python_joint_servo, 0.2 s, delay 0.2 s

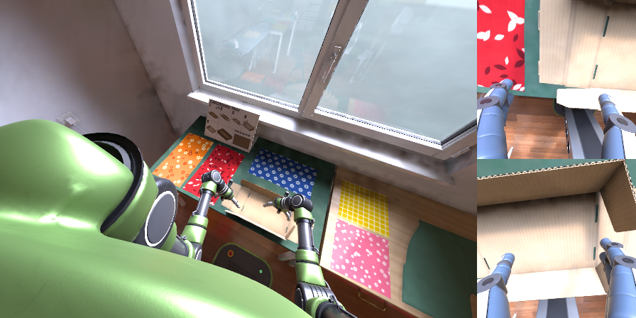R joints -17 -1 84 40 -74 99, 435 -44 81, 0 0 -100, 0 -100 0, 126, tips 0 -75 145, 12 74 147, -12 75 146. L joints 18 -13 98 38 -98 72, 358 241 94, 1 0 -100, -1 -100 0, 126, tips 0 75 146, 12 -74 147, -12 -74 147. Torso joints 775. Base. Camera 96 33 1010, 50 25 -83, 45 -89 0
right.servo_j([-0.291, -0.013, 1.467, 0.693, -1.292, 1.723])
right.gripper.move(0.126)
right.move_thumb(0.000, -0.075, 0.145)
right.move_index(0.012, 0.074, 0.147)
right.move_middle(-0.012, 0.075, 0.146)
left.servo_j([0.318, -0.229, 1.716, 0.667, -1.703, 1.261])
left.gripper.move(0.126)
left.move_thumb(0.000, 0.075, 0.146)
left.move_index(0.012, -0.074, 0.147)
left.move_middle(-0.012, -0.074, 0.147)
torso.move(0.775)
base.move(0.000, 0.000, 0.000)

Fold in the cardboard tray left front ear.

right.servo_j([-0.305, 0.034, 1.270, 0.727, -1.168, 1.630])
right.move_middle(-0.012, 0.074, 0.147)
left.servo_j([0.507, -0.325, 1.742, 0.606, -1.766, 1.072])
left.move_thumb(0.000, 0.074, 0.146)
left.move_index(0.012, -0.073, 0.146)
left.move_middle(-0.012, -0.073, 0.147)
